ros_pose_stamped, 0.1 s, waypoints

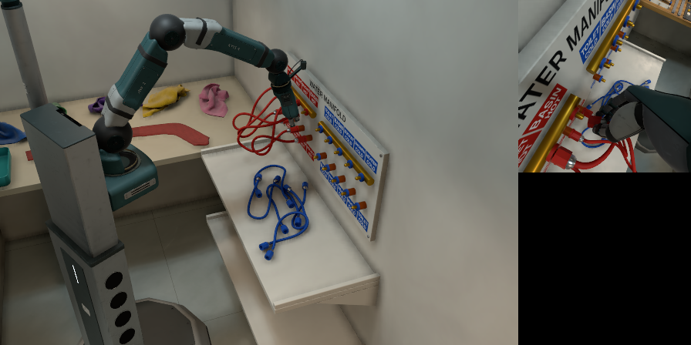R 623 -210 1115, 55 39 -74, -38 -67 -64, 14, tips 17 37 124, 25 66 129, 6 65 126. Base. Camera -600 -1247 2046, 58 56 -59, 70 -72 0
pose: {position: {x: 0.6226, y: -0.2104, z: 1.1146}, orientation: {x: -0.886, y: 0.288, z: -0.219, w: 0.290}}
gripper: {position: 0.0137}
thumb: {thumb_x: 0.0170, thumb_y: 0.0369, thumb_z: 0.1243}
index: {index_x: 0.0248, index_y: 0.0661, index_z: 0.1286}
middle: {middle_x: 0.0063, middle_y: 0.0651, middle_z: 0.1261}
base: {forward: 0.0000, left: 0.0000, turn_left: 0.000}

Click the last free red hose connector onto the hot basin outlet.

pose: {position: {x: 0.6218, y: -0.2104, z: 1.1147}, orientation: {x: -0.886, y: 0.288, z: -0.219, w: 0.291}}
gripper: {position: 0.0009}
thumb: {thumb_x: 0.0187, thumb_y: 0.0652, thumb_z: 0.1115}
index: {index_x: 0.0209, index_y: 0.0450, index_z: 0.1224}
middle: {middle_x: 0.0059, middle_y: 0.0488, middle_z: 0.1189}
base: {forward: 0.0000, left: 0.0000, turn_left: 0.001}
